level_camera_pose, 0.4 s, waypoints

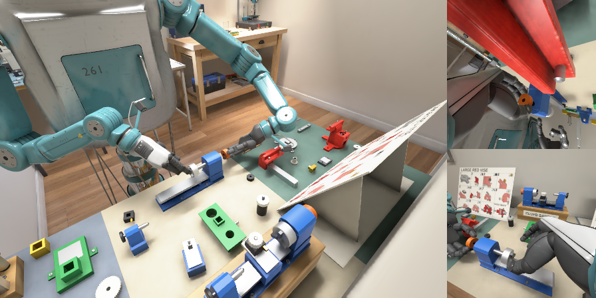R -129 392 447, 51 77 39, 61 0 -80, 37, tips 15 11 124, 15 82 125, 6 44 74. L 1 431 543, -81 0 -59, 42 -70 -57, 24, tips 14 -28 124, 24 -67 125, 6 -68 124. Base. Camera 503, -2 61 80, 100 3 0
R468598362551577539561500420037t500500500i500500500m500500500 L500608386419500441542430443024t500500500i500500500m500500500 B500500500

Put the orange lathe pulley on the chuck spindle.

R470602364552577538558501419037 L500608386419500441542430443010t501484495i498508498m500507497
